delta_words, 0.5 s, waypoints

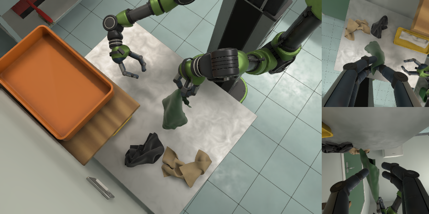R -102 1165 509, 71 34 -62, 66 0 75, 28, tips 0 -23 145, 12 22 147, -12 22 147. L 75 929 338, -17 97 -16, -87 -7 49, 0, tips 0 3 146, 12 -4 147, -12 -4 147. Base. Camera 2141, 0 96 28, 100 0 0

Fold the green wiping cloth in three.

R right 0 open 1t500500500i500500500m500500500 L right 3 down 7 near 2 tipnear 6 cw 22 tipleft 2 open 1t500474483i500520489m500522488 B500500500
